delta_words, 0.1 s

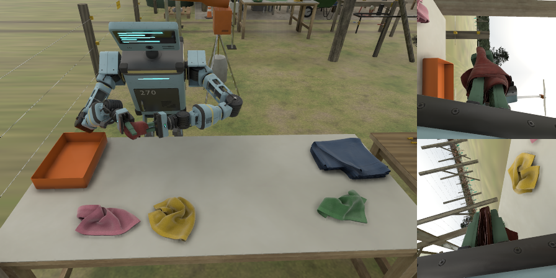R -320 661 945, 61 25 -75, -17 97 18, 17. L -296 656 984, -87 -7 -49, -5 -97 23, 10. Base. Camera 931, 1 58 81, 100 -1 0

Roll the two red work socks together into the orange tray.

R left 6 up 1 near 3 tipaway 0 close 7 L right 3 down 1 away 1 tipaway 0 open 1 B500500500
